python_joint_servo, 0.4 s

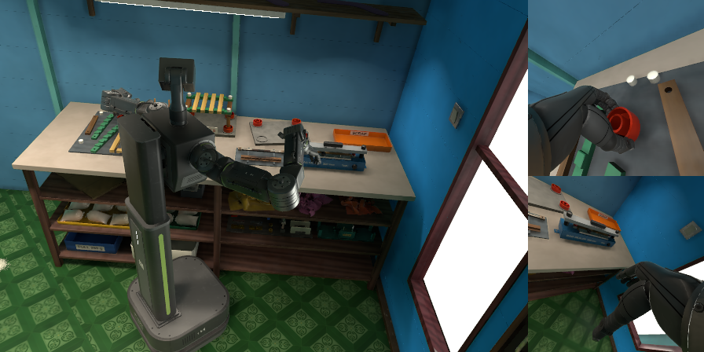R joints 135 79 -119 128 78 -73 50, 451 -300 276, 0 0 -100, 100 0 0, 81, tips 13 -10 103, 18 89 104, 3 90 105, -11 90 102, -24 88 86. L joints 102 113 -124 59 65 -41 56, 133 836 40, 1 0 -100, -1 -100 0, 49, tips 13 -5 105, 18 -67 105, 3 -67 105, -11 -62 102, -23 -72 92. Torso joints 699. Base. Camera -564 -1188 1184, 54 60 -59, 78 -62 8
right.servo_j([2.350, 1.383, -2.069, 2.230, 1.360, -1.269, 0.875])
right.gripper.move(0.081)
right.move_thumb(0.013, -0.010, 0.103)
right.move_index(0.018, 0.089, 0.104)
right.move_middle(0.003, 0.090, 0.105)
right.move_ring(-0.011, 0.090, 0.102)
right.move_little(-0.024, 0.088, 0.086)
left.servo_j([1.785, 1.968, -2.164, 1.037, 1.139, -0.719, 0.977])
left.gripper.move(0.049)
left.move_thumb(0.013, -0.005, 0.105)
left.move_index(0.018, -0.067, 0.105)
left.move_middle(0.003, -0.067, 0.105)
left.move_ring(-0.011, -0.062, 0.102)
left.move_little(-0.023, -0.072, 0.092)
torso.move(0.699)
base.move(0.000, 0.000, 0.000)

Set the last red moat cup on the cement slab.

right.servo_j([2.354, 1.381, -2.066, 2.228, 1.366, -1.273, 0.872])
left.servo_j([1.668, 2.067, -1.836, 1.350, 1.026, -0.964, 0.999])
left.gripper.move(0.034)
left.move_thumb(0.014, -0.017, 0.104)
left.move_index(0.017, -0.061, 0.104)
left.move_middle(0.003, -0.062, 0.105)
left.move_ring(-0.011, -0.061, 0.102)
left.move_little(-0.023, -0.075, 0.091)
torso.move(0.697)
